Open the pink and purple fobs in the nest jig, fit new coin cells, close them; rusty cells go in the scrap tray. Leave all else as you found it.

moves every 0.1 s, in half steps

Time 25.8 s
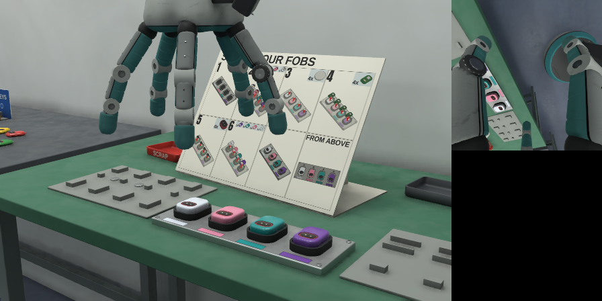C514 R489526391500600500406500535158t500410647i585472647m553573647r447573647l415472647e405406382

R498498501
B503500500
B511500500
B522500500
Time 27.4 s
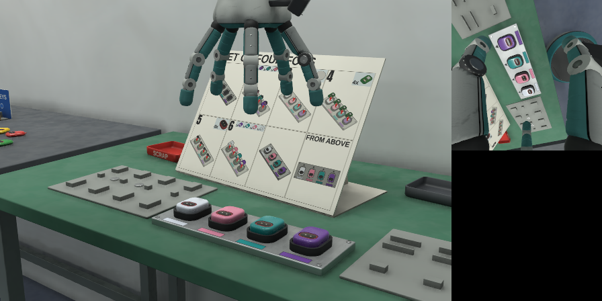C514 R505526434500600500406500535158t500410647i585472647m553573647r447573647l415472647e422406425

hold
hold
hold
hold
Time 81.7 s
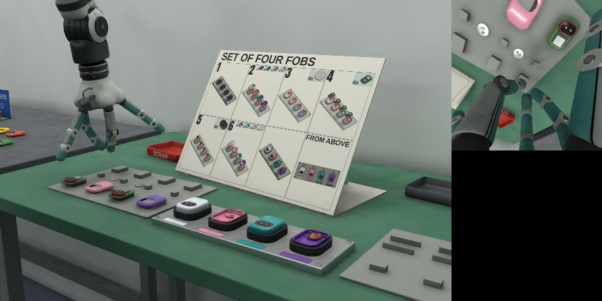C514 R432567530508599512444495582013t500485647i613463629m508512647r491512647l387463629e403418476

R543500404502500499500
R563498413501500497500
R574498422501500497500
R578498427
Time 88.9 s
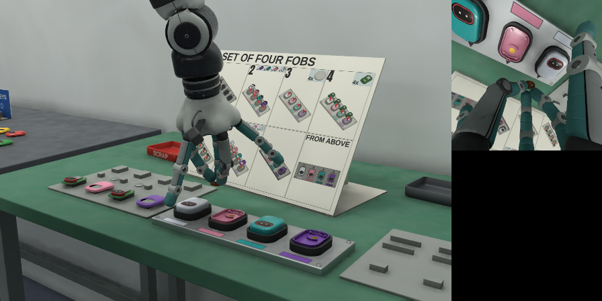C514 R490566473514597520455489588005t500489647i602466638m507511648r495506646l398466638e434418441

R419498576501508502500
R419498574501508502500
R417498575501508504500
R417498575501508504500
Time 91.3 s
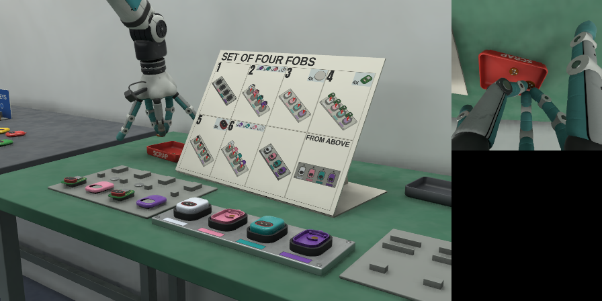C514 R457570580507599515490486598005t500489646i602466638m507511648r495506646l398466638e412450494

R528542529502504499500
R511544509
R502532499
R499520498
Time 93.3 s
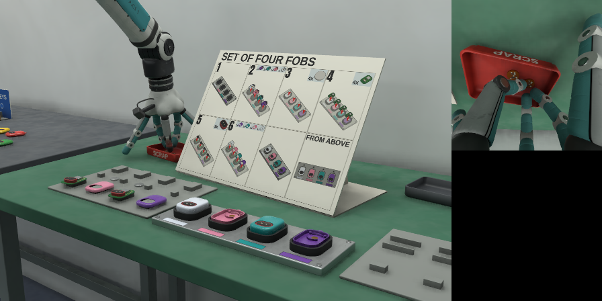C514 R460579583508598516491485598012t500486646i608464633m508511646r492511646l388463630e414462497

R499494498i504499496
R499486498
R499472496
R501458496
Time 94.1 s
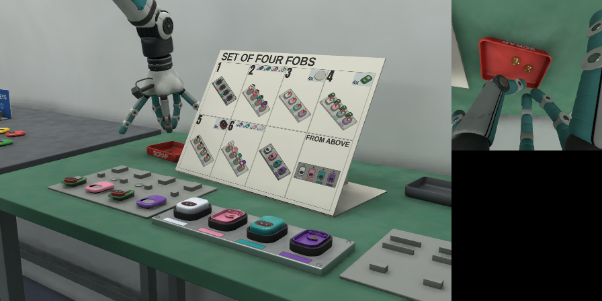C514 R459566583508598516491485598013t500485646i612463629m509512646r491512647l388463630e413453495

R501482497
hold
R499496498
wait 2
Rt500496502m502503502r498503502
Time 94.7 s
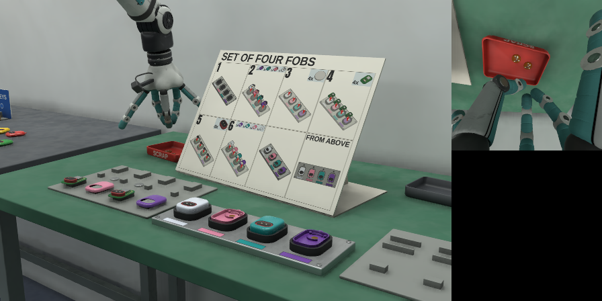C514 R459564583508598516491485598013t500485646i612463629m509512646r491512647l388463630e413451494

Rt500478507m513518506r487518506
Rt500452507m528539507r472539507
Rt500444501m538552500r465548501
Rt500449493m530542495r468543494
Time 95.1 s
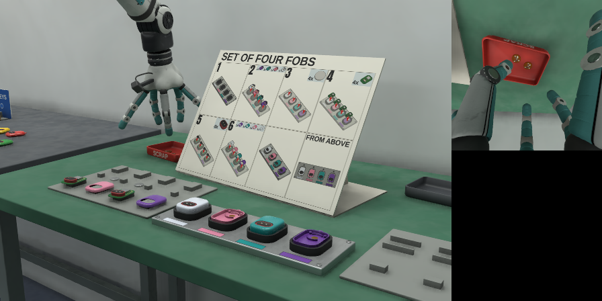C514 R459564583508598516491485598100t500440654i612463629m534546654r467546655l388463630e413451494

Rm519526492r480527492
hold
hold
Rr499502499
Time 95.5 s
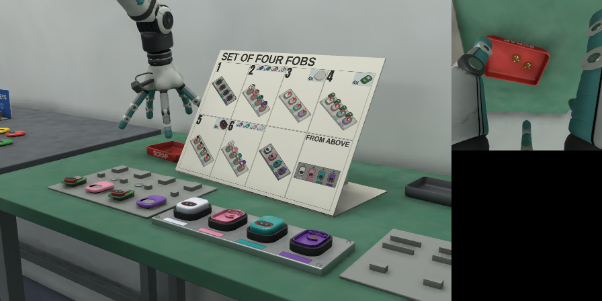C514 R459564583508598516491485598158t500411647i612463629m552571647r448572647l388463630e413451494

hold
hold
R495498491500496500500t500506500m498497500r502497500
R488500481497490499500t500510500m496494500r504494500
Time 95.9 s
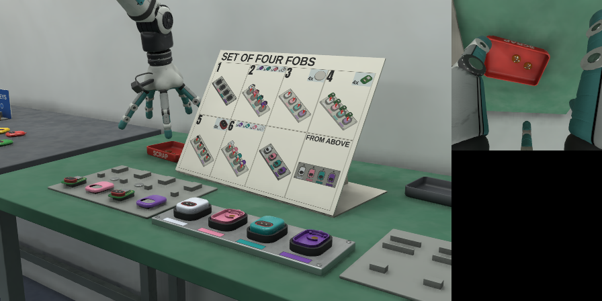C514 R459564583508598516491485598158t500410647i612463629m553572647r447573647l388463630e413451494

R480500469497482499500t500512500m494492500r505492500
R472502458495476497500t500510500m494492500r506492500
R468502451495472497500t500507500m494492500r506492500
R465504450493470498500t500504500m494492500r506492500
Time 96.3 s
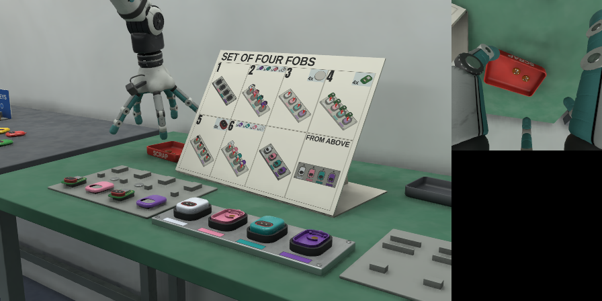C514 R454565576507599514476488596137t500425647i612463629m545562647r454563647l388463630e411443492

R465504450494470500500t500504500m494491500r506492500
R465504450494470500500t500505500m493491500r506492500
R467502448494470500500t500507500m493491500r506491500
R467502448494470500500t500508500m493491500r506491500
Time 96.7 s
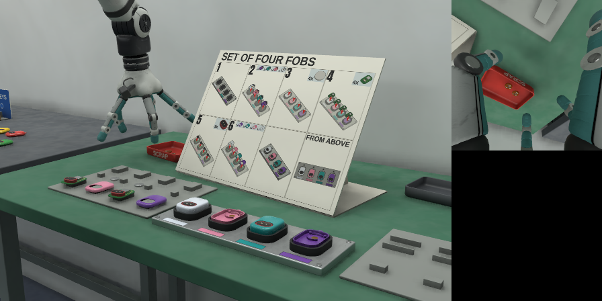C514 R446566563505599511452493587113t500432647i612463629m536550647r462551647l388463630e408436489

R469502447494470500500t500508500m493491500r507491500
R472502446494470500500t500508500m493491500r507491500
R476502443494470500500t500508500m493491500r507491500
R479502442496470499500t500507500m493490496r507491498
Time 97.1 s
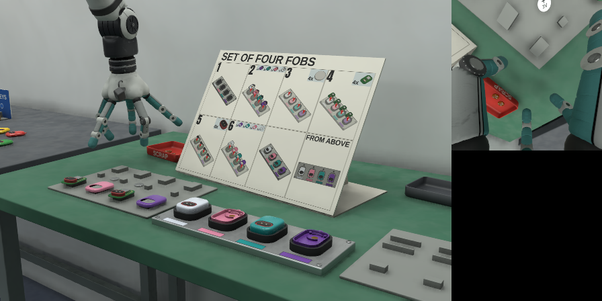C514 R440567552504600507433497574088t500443647i612463629m528540647r470541647l388463630e406429485

R483500440496470499500t500508500m493490492r507491494
R487500439494470502500t500509500m494491489r507491490
R493500437494468502500t500511498m494492490r506491488
R497502438494468502500t500511494m494492494r506492492
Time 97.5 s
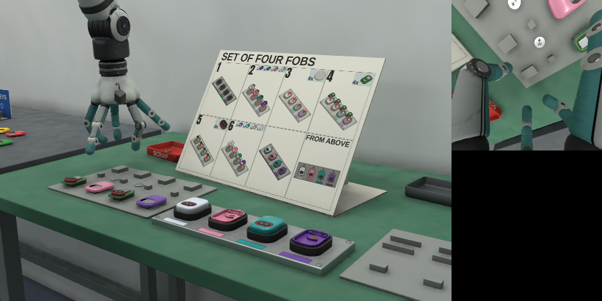C514 R437567540502600505419499559064t500452647i612463629m520528637r479530639l388463630e406424481

R500506439494470502500t500511490m494492497r506492496
R500516441494470502500t500510488m495492498r506491498
R501530449496472501500t500510492m497495499r504495499
R500544460496476501500t500509496m497496500r503495500
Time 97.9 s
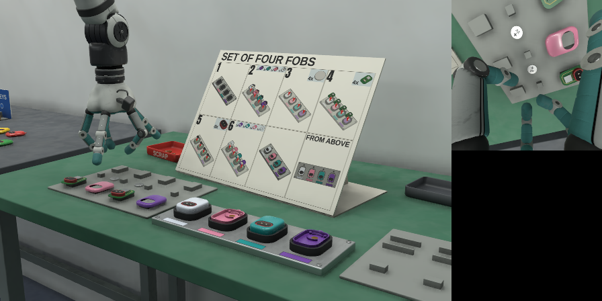C514 R436571527500600502407499537036t500468634i612463629m513518632r486519633l388463630e408423478

R498546475498484501500t500508499m497497500r503496500
R500540487500492500500t500506500
R500530494t500505500
R499520496t500506500m500499500
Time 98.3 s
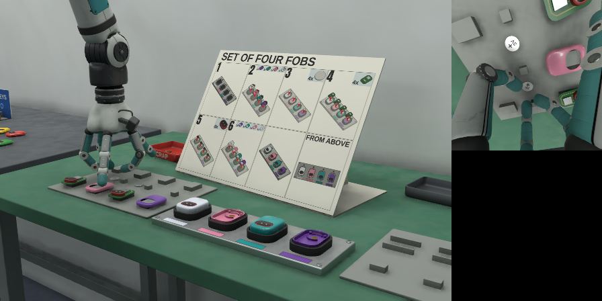C514 R436580523499600500404499529025t500476633i612463629m511516633r489516633l388463630e411428481

R499508498t500503498i499500501m499497499r502498499l500501500
Rt500501500i501500500m500499500r500499500l500500499
Rt500501500r499500500l499500499
Rr499501501
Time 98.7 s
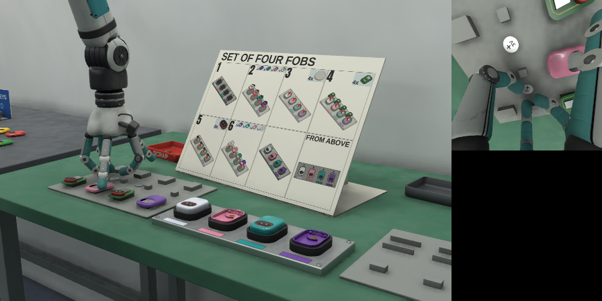C514 R436582523500600501404499529021t500480632i613463629m510514632r489514632l390465632e412429482

R499500498m500501500r500501500l498499498
R502506499l497499497
R502512499
R501512497l497499497
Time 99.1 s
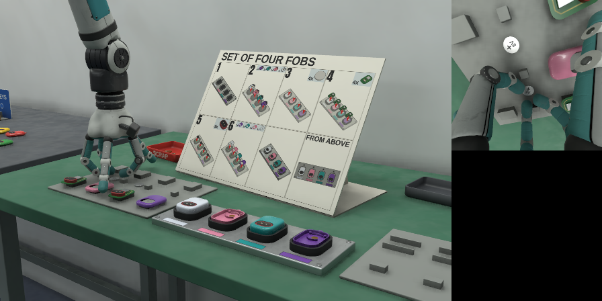C514 R437583524500600501404499529021t500481632i611464631m510515632r489515632l389464631e412430482

R499510496
hold
R499500498
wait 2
Rt500503500m498497500r502497500l498499498
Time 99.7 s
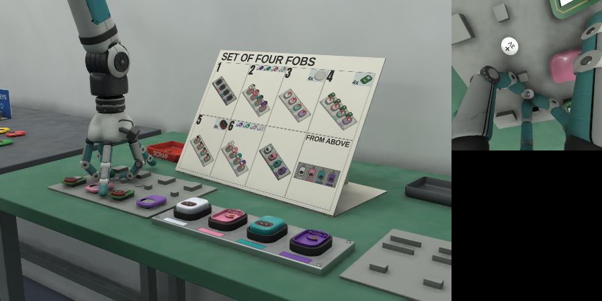C514 R437585523500600501404499529021t500481632i611464631m510515632r489515632l389464631e412431483

Rt500505500m498496500r503496500
Rt500505500m498496500
Rt500500499m500499500r500500499
Rt500501498i499500500m499498498r500500499l501501501
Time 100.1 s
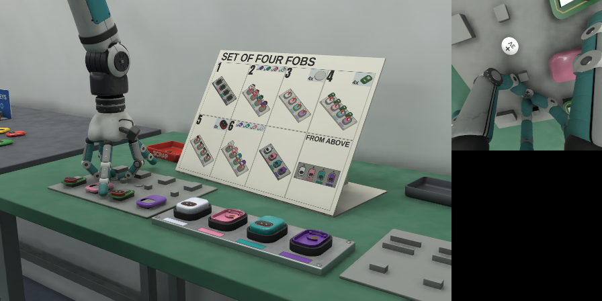C514 R437584523500600501404500529014t500485633i611464631m509513633r492512632l388463630e412431483

Ri498501502l503501503
Rt500502500i497501502m499498499r501499500l504501504
Ri498500501
R499496498l502501502
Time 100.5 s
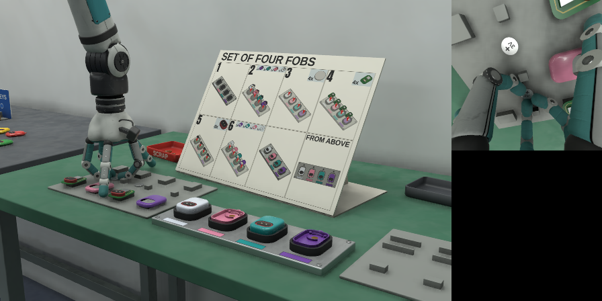C514 R437584523500600500404500529014t500485632i608465633m509513632r492512632l392465633e412431483

R499492498t500502499i494502504
R500484500
R501476497
R501478497
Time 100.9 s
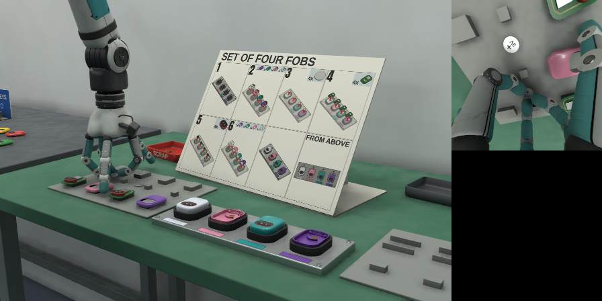C514 R436581523500600501404499529014t500485633i603467637m509512633r492512632l393465634e412429482

hold
R499496498498500501500
hold
hold
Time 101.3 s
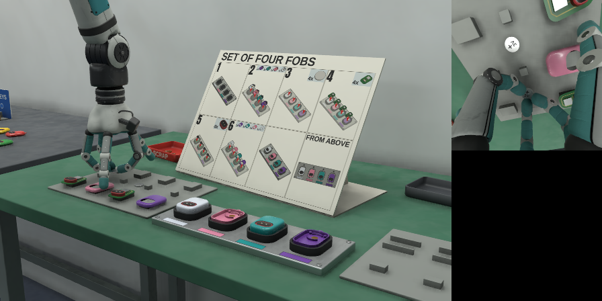C514 R437580523499600500404500529014t500485633i602467637m509512633r492512632l393465634e411428481

R501488497
R506476494
R521466479500504500500i499500501m498498499r501498499l501500501
R535462459500508500500
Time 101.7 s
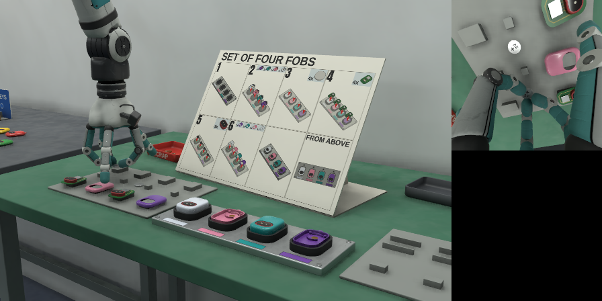C514 R438576522500600500405500530014t500485633i602467637m509512633r492512632l393465634e411425478

R553470441500512500500
R566482429500514500500
R570492423500516500500
R570496423499516498500
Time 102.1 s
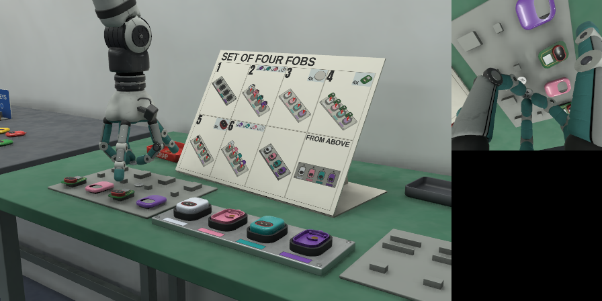C514 R452572508499600500408499540014t500485633i601467638m509512633r491512633l393465635e418421469

R570498423499516498500
R571498425500516500500
R571500425500516500500
R570500423499516498500
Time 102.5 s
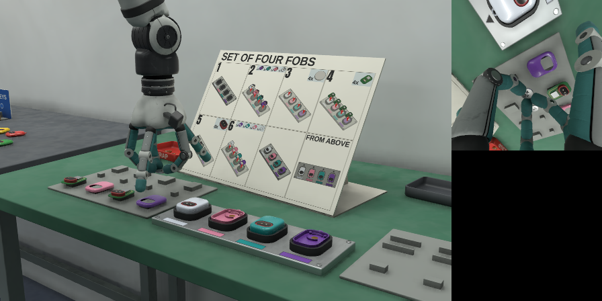C514 R467572491499600501414499551014t500485633i601467638m509512633r491512633l393465635e427421460

R568498424497516499500
R568498424497516499500
R570498423499516498500
R570498423499516498500
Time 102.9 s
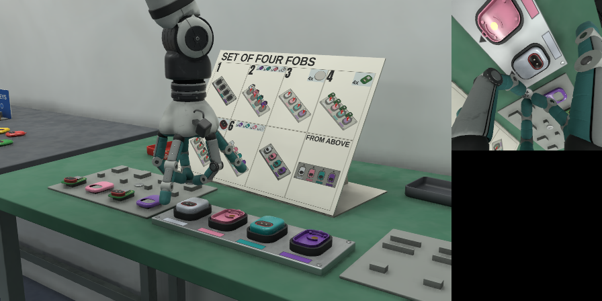C514 R481572477500600500420500560014t500485633i601467638m509512633r491512633l393465635e434423450

R567500426500516500500t500501499r502498497
R562504432500514500500
R550510444499512498500
R535516459499508498500
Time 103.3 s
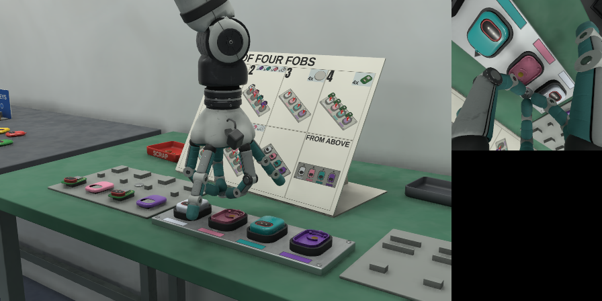C514 R496573461500600501428499569014t500484633i601467638m509512633r492511631l393465635e441427442

R517520480r501499499
R504518492
R497510499
hold
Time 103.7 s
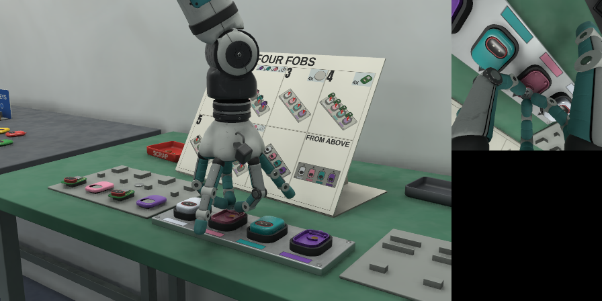C514 R499577458500600500429500570014t500484633i601467638m509512633r492512631l393465635e444430441

hold
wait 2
R498498501
R496498501
hold
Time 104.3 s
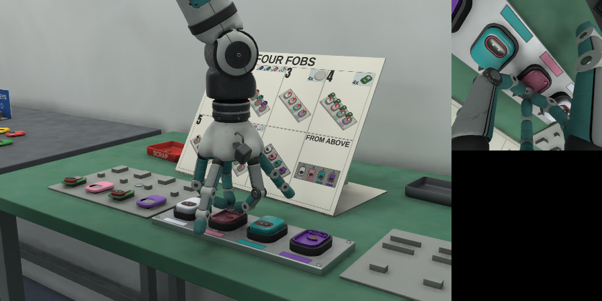C514 R499577458500600500429500570014t500484633i601467638m509512633r492512631l393465635e444430441

hold
hold
R499502498500502500500
R499508498t500502498m499499498r500499500
R499510498
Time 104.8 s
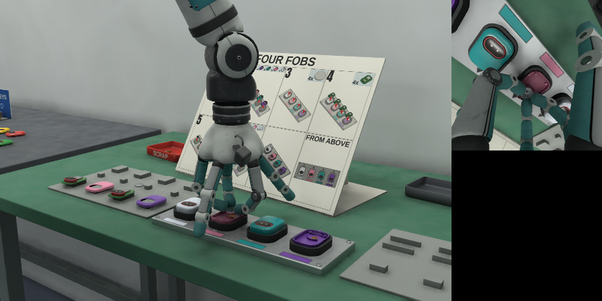C514 R499578458500600500429500571014t500484633i601467638m508512632r491512632l393465635e444431441

R497508499
hold
hold
hold
Rt500501500m500499500
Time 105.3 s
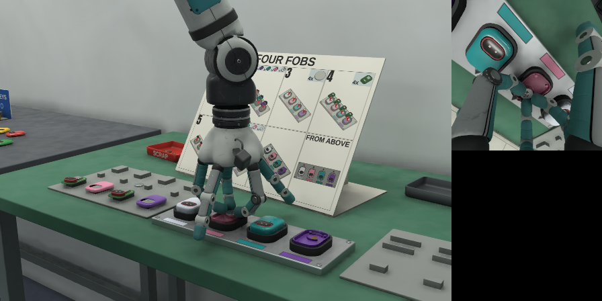C514 R499579458500600500429500571014t500484632i601467638m508512632r491512632l393465635e445431442

Rt500501500m500499500r500499500
Rt500499500m500501500r500501500
Rm501501500r499501500
Rt500498500m501502500r499502500
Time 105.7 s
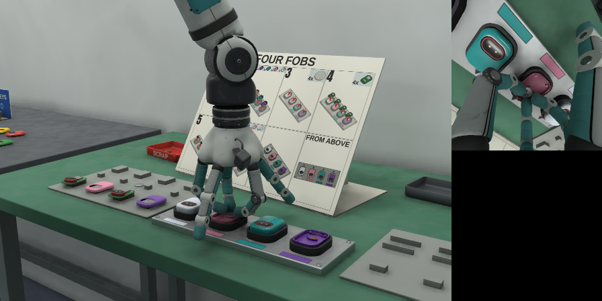C514 R499579458500600500429500571015t500484632i601467638m509513632r491512632l393465635e445431442

Rt500498500i501500499m502502500r498502500l499500499
Rt500498500
Rt500498500
R499496498
R499492498
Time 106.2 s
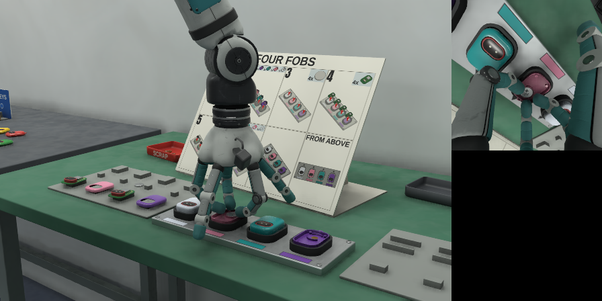C514 R499579458500600500429500571020t500481632i602467637m510515632r489514632l393465634e445431441

R498484501i503499498r500501500l499499499
R496480501i506498496l497499497
R497482499i506498495l496499496
Ri507498495l496499497
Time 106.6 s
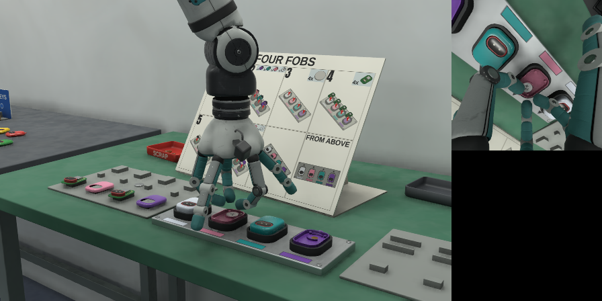C514 R499576458500600500429500571021t500481632i607465634m511515632r489515632l391465632e443429441

Ri505498496l497499497
hold
Ri501500499
R496492501
R493484504500504500500
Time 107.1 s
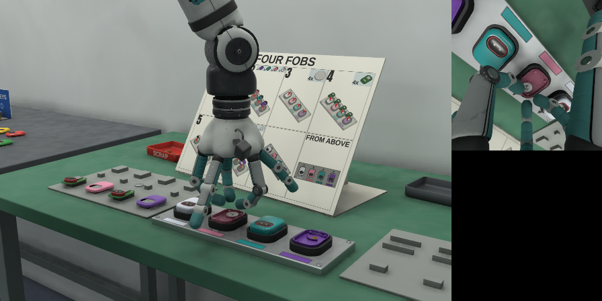C514 R499576458500600500429500571021t500481632i612464630m511515632r489515632l388464629e443429441

R484478516500510500500i503499497
R467480534500518500500
R453486551500526500500
R442492562500532500500i502499498
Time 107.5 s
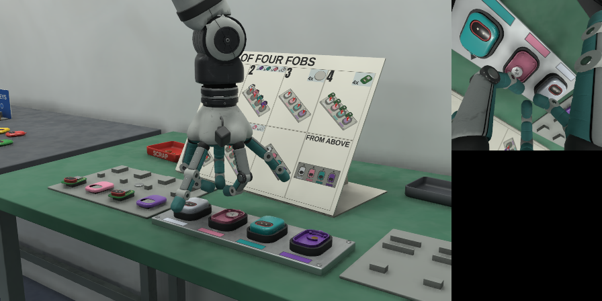C514 R493572465500600500439500579021t500481632i612464630m511515632r489515632l388464629e439425445

R438496568500534500500
R436498571500534500500
R436498571500536500500
R436498571500536500500
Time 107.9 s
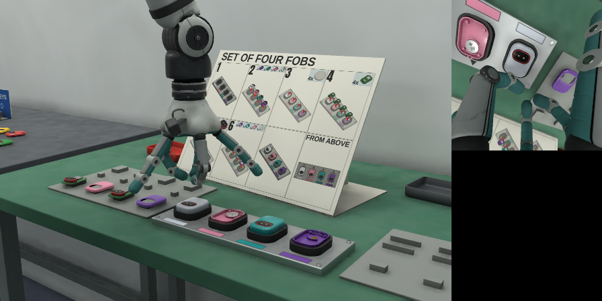C514 R481572478500600499459501591021t500481632i613463629m511515632r489515632l388464629e432422454

R436498569501534502500
R436498569503534501500
R438500568502534499500
R438502568500534500500
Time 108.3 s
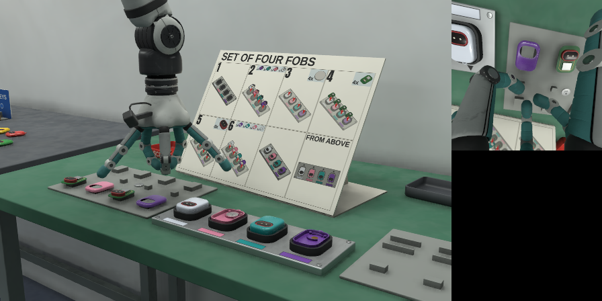C514 R466572496500600500487500599021t500481632i613463629m511515632r489515632l388464629e425421463

R440508567501534502500
R443516564503534501500
R452524553502528499500
R467532536500518500500
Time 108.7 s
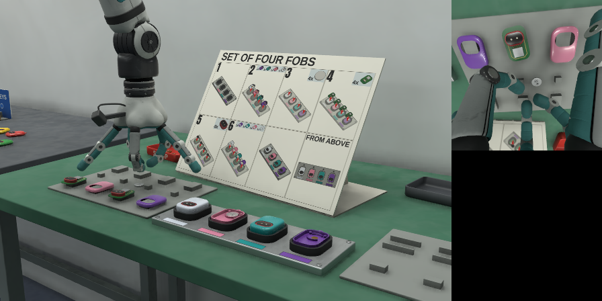C514 R453575510500600499511501599021t500481632i613463629m511515632r489515632l388464629e419424472

R481534519501510502500
R494528506
R500516500
hold
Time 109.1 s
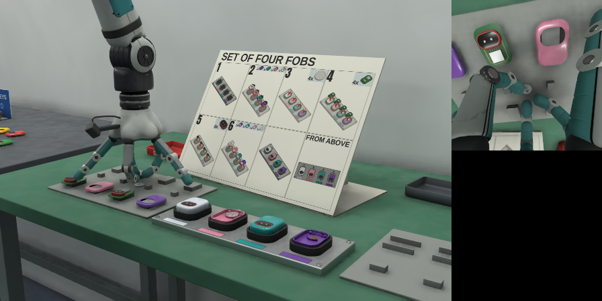C514 R451581512500600499516501599021t500481632i613463629m511515632r489515632l388464629e420429476

hold
R499498498
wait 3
R501498497
hold
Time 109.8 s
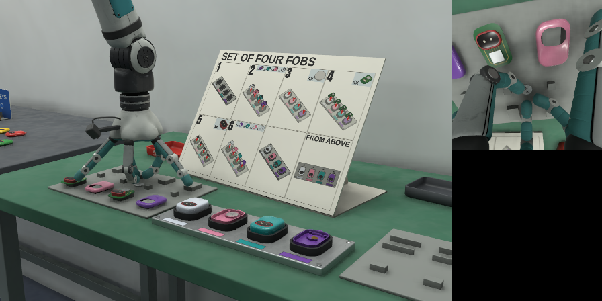C514 R451582512500600500516500599021t500481632i613463629m511515632r489515632l388464629e420429475

hold
hold
R499506498
R499514498502500499500
R499514498
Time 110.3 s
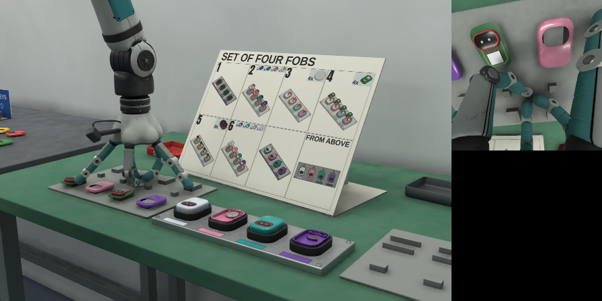C514 R451584512500600500516500599021t500481632i613463629m511515632r489515632l388464629e421430476

R499510498
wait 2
Rr500500501
hold
Rt500501500m499499500r501499500
Rt500504500m497496500r503496500
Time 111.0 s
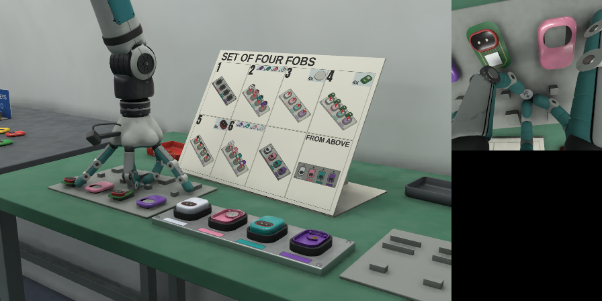C514 R451585512500600500516500599020t500481632i613463629m510515632r489514633l388464629e422431476

hold
Rt500504500m498496500r503496500
Rt500500499m500499500r500500499
Rt500501498i498501502m499499498r501499498l502500502
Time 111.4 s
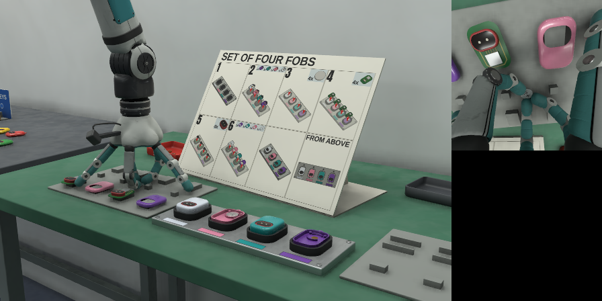C514 R451584512500600500516500599014t500484633i613463629m509512633r492512633l388464629e421431476

Ri496501504l503501503
R499494498t500503499i495502504m499499499r501498499l504501504
R499488498i496501504l505502505
R499478498l506502505
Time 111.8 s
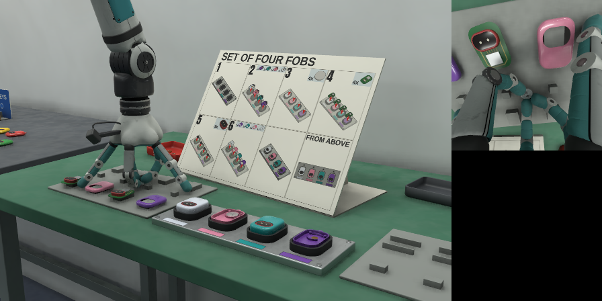C514 R451583512500600500516500599014t500484632i607465635m508512632r491512632l391465633e421430476

R499476498t500502499m499498499l504501503
R501482497
Ri499501501l502501501
Rl503501502
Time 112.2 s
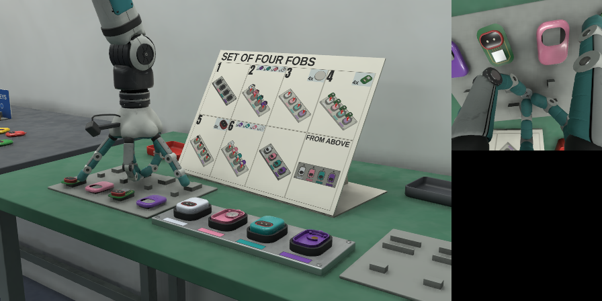C514 R451580512500600500516500599014t500484632i607465635m508512632r491512633l397466637e420428475

hold
R499496498
R501486497
R506474492500498500500
R522464476500494500500
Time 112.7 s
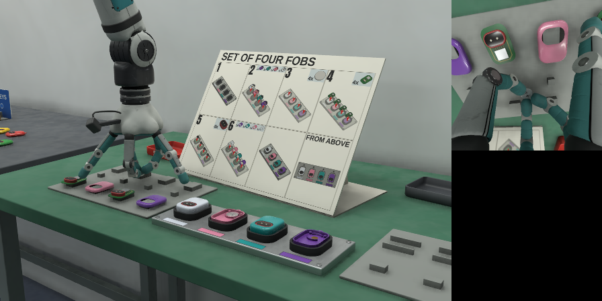C514 R452578511500600500515500599014t500484632i606466635m508512632r491512633l398467638e420426473

R542462455500488500500
R562472438500484500500
R571484427500480500500
R576494423500480500500
